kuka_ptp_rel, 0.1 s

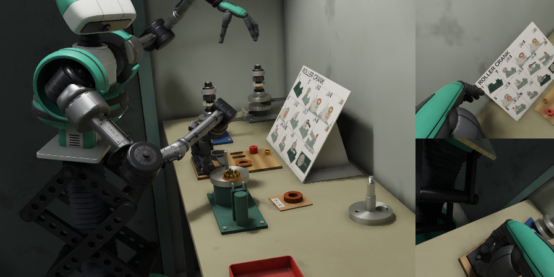R joints 51 26 -56 101 88 -93 -72, 357 -2 41, -3 2 -100, -70 72 3, 6, tips 15 32 125, 15 62 125, 7 43 74, -10 41 66, -22 39 60. L joints 105 71 -60 112 82 -94 38, 480 294 384, 0 -1 -100, -100 1 0, 96, tips 15 12 123, 21 -106 124, 4 -106 125, -13 -107 122, -28 -104 102. Torso joints 228. Base. Camera 581 -1564 660, -12 94 -32, 99 10 -8

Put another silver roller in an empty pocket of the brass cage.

R: PTP_REL {A1 -0.15, A2 -0.05, A3 -0.12, A4 -0.25, A5 -0.18, A6 0.17, A7 -0.28}
R: GRIP(6.2)
